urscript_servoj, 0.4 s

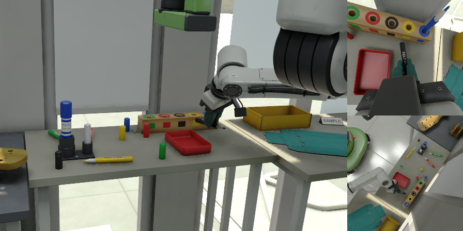R joints 78 78 -106 131 40 -77 46, 815 -159 63, 50 -15 -85, 17 -95 26, 13. Torso joints 320. Camera -99 500 420, 83 -48 -30, -48 -87 7
servoj([1.3619, 1.3569, -1.8430, 2.2860, 0.6959, -1.3521, 0.7998])
rq_move(219)
set_torso([0.320])

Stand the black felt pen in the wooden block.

servoj([1.2204, 1.5103, -1.8591, 2.2705, 0.7602, -1.4620, 0.6807])
rq_move(254)
set_torso([0.321])
